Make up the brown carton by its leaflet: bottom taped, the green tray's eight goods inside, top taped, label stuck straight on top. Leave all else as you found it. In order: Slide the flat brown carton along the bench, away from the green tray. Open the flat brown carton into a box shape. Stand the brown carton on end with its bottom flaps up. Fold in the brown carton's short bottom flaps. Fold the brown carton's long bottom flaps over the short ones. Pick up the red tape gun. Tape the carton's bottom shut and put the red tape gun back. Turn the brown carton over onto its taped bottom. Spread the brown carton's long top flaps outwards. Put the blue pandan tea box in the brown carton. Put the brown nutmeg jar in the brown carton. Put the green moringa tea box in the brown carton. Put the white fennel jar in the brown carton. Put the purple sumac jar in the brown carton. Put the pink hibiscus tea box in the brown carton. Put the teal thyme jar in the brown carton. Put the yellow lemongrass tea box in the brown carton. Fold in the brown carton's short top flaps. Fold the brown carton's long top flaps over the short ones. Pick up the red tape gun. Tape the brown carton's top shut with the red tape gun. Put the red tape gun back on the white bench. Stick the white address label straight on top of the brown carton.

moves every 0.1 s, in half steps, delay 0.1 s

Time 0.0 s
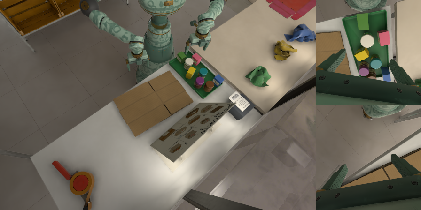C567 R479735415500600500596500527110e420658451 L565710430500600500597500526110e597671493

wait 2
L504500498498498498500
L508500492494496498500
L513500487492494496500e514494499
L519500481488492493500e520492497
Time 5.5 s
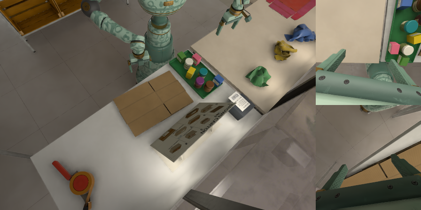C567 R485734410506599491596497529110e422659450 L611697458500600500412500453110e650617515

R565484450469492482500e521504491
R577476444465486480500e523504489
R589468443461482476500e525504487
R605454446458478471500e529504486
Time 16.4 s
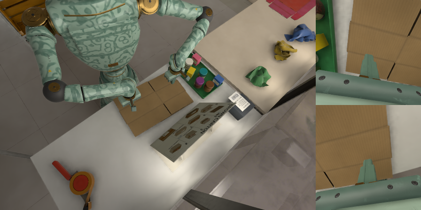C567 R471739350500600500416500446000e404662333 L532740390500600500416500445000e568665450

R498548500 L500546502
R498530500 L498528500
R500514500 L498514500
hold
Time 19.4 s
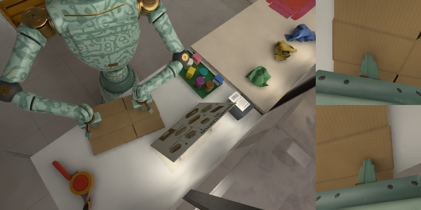C567 R419751323500600500408500461000e355663332 L486752351501600500408501461000e539689399

R488436491 L510446501498500506500e535448490
R477416485 L522424505495500510540e550434501
R461416474 L539422510493500520540e566446536
R452426467500500500500 L555430511490500527540
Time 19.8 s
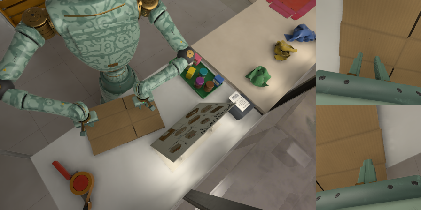C567 R416737320500600500408500461000e348653333 L489740351495600497408494461054e549677401

R460446472 L563436512488500531540
R471466480 L561442512486500529526
R485484489 L545458511491500523500
L530472506495502516500
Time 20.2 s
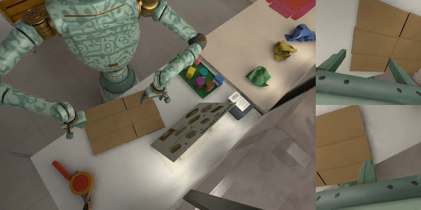C567 R408727314500600500408500461000e342649336 L501728353476596489411473462110e560673416

L514486503
hold
L500500500
hold
R500502500 L500502500498498502500
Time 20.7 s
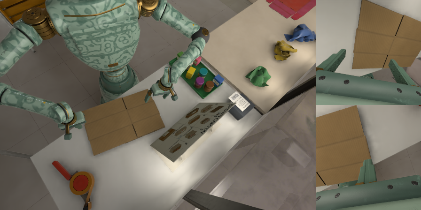C567 R408727314500600500408500461000e342648336 L505724354469594487413466464110e562672421

R498512498 L498506500495498510500
R494528496 L496514502493500518500
R490554493 L496522500491500523500
R485574489 L496524498486498529500
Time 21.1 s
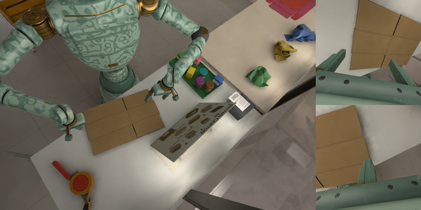C567 R407733313500600500408500461000e343652336 L504727354458589483418454465110e563675427

R485580489 L496526498486498531500
R487576489 L498528500486500531500
R490562493 L498530500486500529500
R494546498 L500534500486498529500
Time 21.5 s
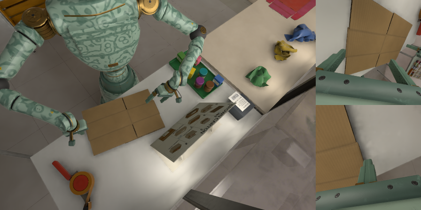C567 R404748310500600500408500461000e345658336 L503733354441576475430435470110e562679433

R498532498 L500538500489498523500
R500520498500498500500 L500538502493498516500
R500510500 L500530500
L500522502500500502500
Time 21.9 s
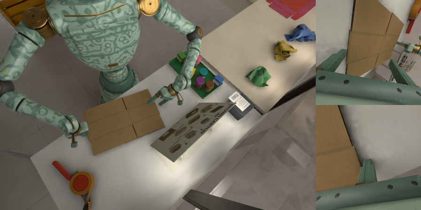C567 R404755310500600500408500460000e347663336 L503741353430564469441423474110e559686438

L500512502
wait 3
L498500500
R498502502 L498502500
R498504502 L498504500
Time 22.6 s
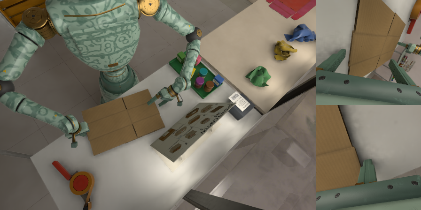C567 R404755310500600500408500460000e346663336 L503743354430564469441424474110e559687438

hold
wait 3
R506500508 L488500499
R513498515500502500500 L480498497
R519496515 L482498497498500502500
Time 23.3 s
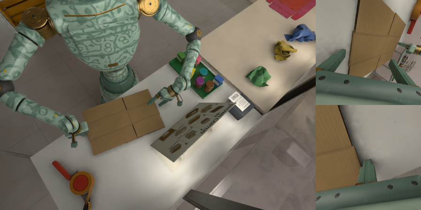C567 R404755311500600500408500460000e347663336 L502743353430565469441424474110e558687437

R521492511 L492498500
R523486509
R523480509
R521472509
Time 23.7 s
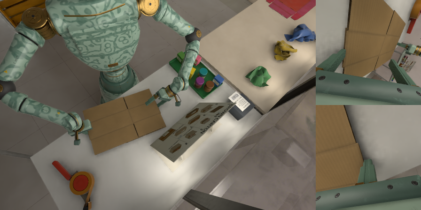C567 R407754313500600500408500462000e348663335 L501743353430565469441424474110e558687437

R518466507
R512462505
R510458505
R508456504 L486498495
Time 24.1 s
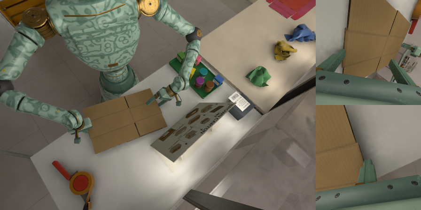C567 R409746314499600500408499461000e347658334 L502743354432566470439425473110e559686437

R508454502 L484498495
R510454505 L482498495
R514454507 L482498495
R519452509 L480498495
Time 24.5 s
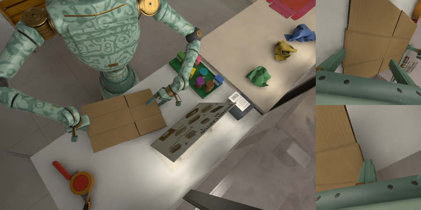C567 R410738314499600500408499461000e346655334 L501743353432566470439425473110e559687437

R523452511 L476498493
R529454512 L474496492495502514500
R533458514502500494500 L473494490491502521500
R537464516507498484500 L471488490486500531500
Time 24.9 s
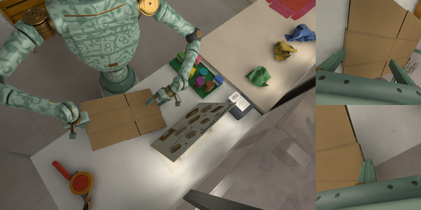C567 R412727315498600499408498461000e346650334 L501743353432567470439426473110e559687436

R539472518510498475500 L469484490484500539500
R529476514512500469500 L486482495484500537500
R529476514514500465500 L490478497484500535500
R531484514516500465500 L490478497484498533500
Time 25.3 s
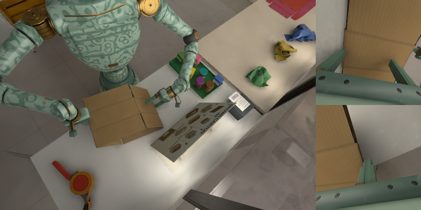C567 R420720318516598507410518461000e342651336 L498739352418546465458411482110e554693439

R529490512516500465500 L494482498486498529500
R523494511514500465500 L498488500488500527500
R519494509514500465500e475518519 L498494502490500525500
R516494507514500467500 L500496502491500521500
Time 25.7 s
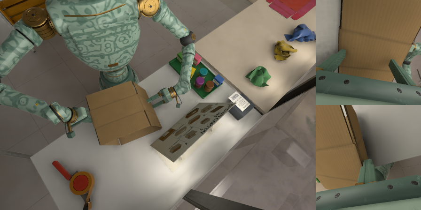C567 R425717321541589518418545465000e337655340 L498736352411525461477403490110e550698441

R512494505514500469510 L500498502491500519500
R510496505512500469508 L500498500493500518500
R510500505512500467504 L498498500493500516500
R510504507514500467500 L498500500493500514500
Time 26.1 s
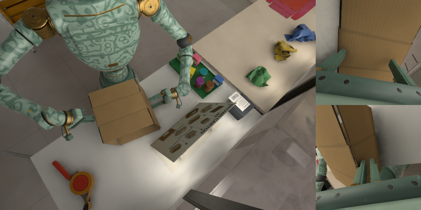C567 R428716321558577526429564470006e334659343 L498736352409512460489401495110e548700440

R510506505514500469511 L498500500495500514500
R508508504514500469500 L500500502495500512500
R506512504514500469514 L498500502495500510500
R506514504514500469500 L496500500
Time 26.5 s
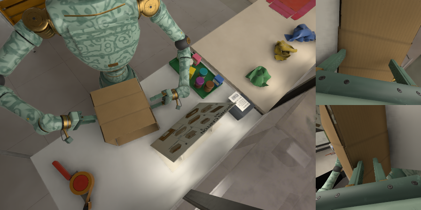C567 R430718322575557533447582478024e332666346 L498736352408503460498400499110e545703439

R508516504512500469517 L494500500
R512518505512500469500 L494500498
R512520507514500469520 L494500498
R512522507514500469500
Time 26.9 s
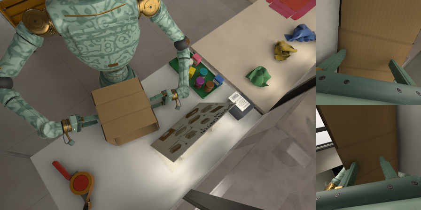C567 R432722323587531538471595488071e335678349 L498736352408500460500400500110e544703439

R512524507512500469500 L494500500
R514514507512502469500
R516506507512502471500
R512502507509500481500 L494500500
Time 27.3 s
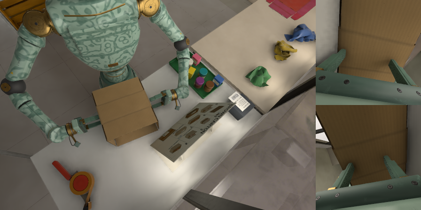C567 R434725324592505539495600498075e342688351 L497736352408500460500400500110e544704439

R508498504505498490500 L490500497
R504498502502498492500 L488500497
R502500502505500488500 L490500497
R502500502504500492500 L492500498
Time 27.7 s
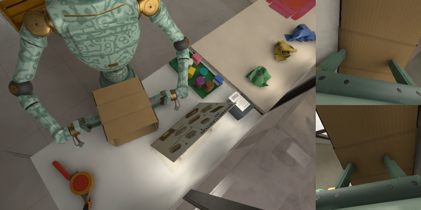C567 R435725325592494540505600502075e346691351 L496736351408500460500400500110e544704438

hold
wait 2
R506500504 L492500498
R508500504 L490500497
hold
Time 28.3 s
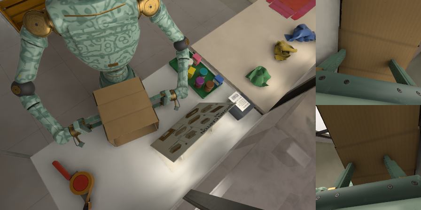C567 R435726325592492539507600504075e346692351 L496736351408501460499400499109e544704438

R508498506
R508498506
hold
R508496504 L490496497
R508482506 L490484495502500504500
R508466506 L490466495508500506500
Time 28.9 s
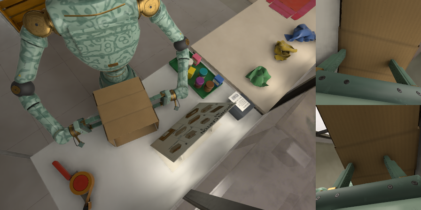C567 R435724324592493539506600504075e345691351 L496735351408501460500400498110e544704439

R508450508 L490450497517500511500
R510442509500500496500 L492442498527500516500
R510448509 L492446494531502516500
R510456509502500496500 L492456494531502516500
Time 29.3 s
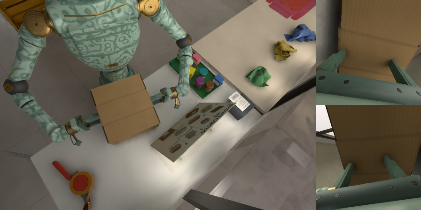C567 R435714325592493538506600503075e340687352 L496725351408501461507402480110e549699440

R510460507 L492462494533500518500
R510462509500500496500 L490464495533500518500
R509466511 L492466494533500518500
R508470508500500496500 L492468494533502518500
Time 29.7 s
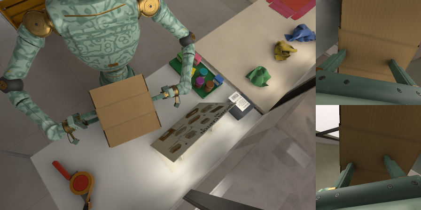C567 R435708325592493538506600503075e337684352 L497719350408501461516410459110e551697440

R510474509e496490498 L492474494533502516500
R510478509502500496500 L492478494533500516500
R508480508 L490480495533500516500
R508480508500500494500 L490482495533500516500
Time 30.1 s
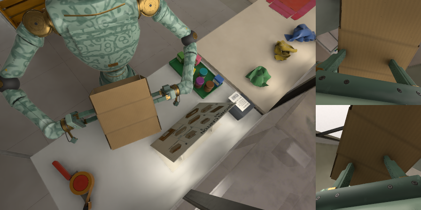C567 R435703325593493537506600504075e334681352 L497714349407501463525428435110e554693439

R510482509500502494500 L492484494533500516500
R510486509 L492486494533500516500
L492490494533500514500
R510494509500500496500 L490496493533500514500
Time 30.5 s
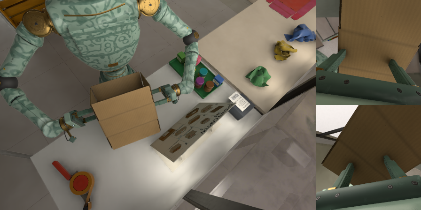C567 R435701325593493535507600503075e333680352 L497711348407501464530450419110e556691437

R510498509 L492502494533500516500
R509502511 L492504496533500516500
R509506511502500496500 L492506494533500514500
R510508509 L490508493535500514500
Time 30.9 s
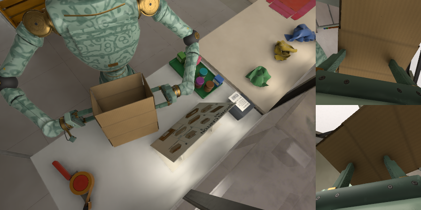C567 R435702325593493535506600503075e333680353 L498712348406501465533471410110e556690436

R510508509500500496500 L490508493535500514500
R510510509500500496500 L490510495531500514500
R510514509 L490516495521500509500
R510520509 L490524495512500507500
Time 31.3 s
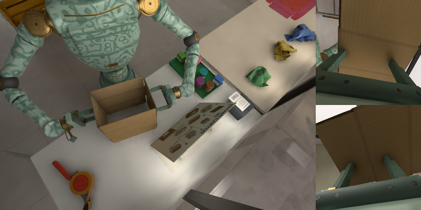C567 R435705326594493534506600503075e334682353 L498716347406501466534498406110e556690433

R510522509 L490524497
R510524509 L490522497
R508522506 L486516495
hold
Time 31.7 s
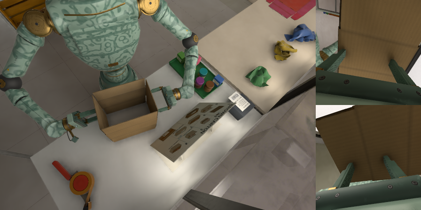C567 R435708326594491534508600503074e335684353 L498719347406499467533500406110e554691432

hold
hold
R510508507497500510500
R514508507495500520500
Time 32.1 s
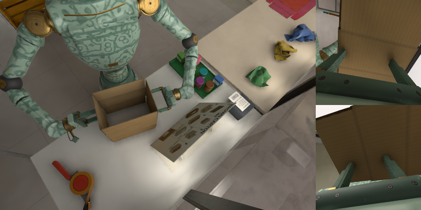C567 R435709326594492534507600503074e335684353 L498719347406499467533501406110e554692432

R516508509492498526500
R516506509490498529500
R517504509488500531500
R517504509488500533500
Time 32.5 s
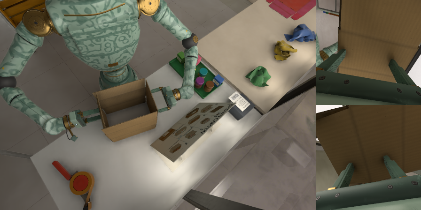C567 R437709327593513534487599496075e333679352 L498719347406499467533501406110e554692432

R518504507488498533500
R516502507488498533500
R516504507488500533500
R516506507488500533500
